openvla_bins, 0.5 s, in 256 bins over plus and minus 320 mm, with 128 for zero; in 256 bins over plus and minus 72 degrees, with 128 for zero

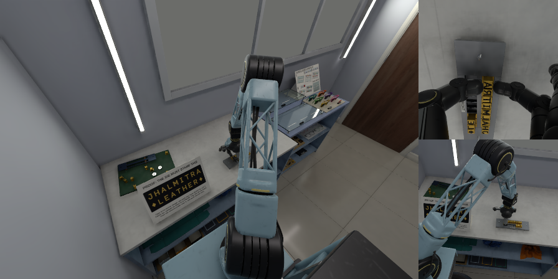R 164 125 1167, 2 71 70, -55 -58 60, 14, tips 0 -20 158, 30 106 171, 0 17 160, -30 105 171. Base. Camera 1731, 0 -72 -69

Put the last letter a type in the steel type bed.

128 125 126 128 128 128 26 128 128 128 128 132 125 128 128 128 128 132 125 128 128 128
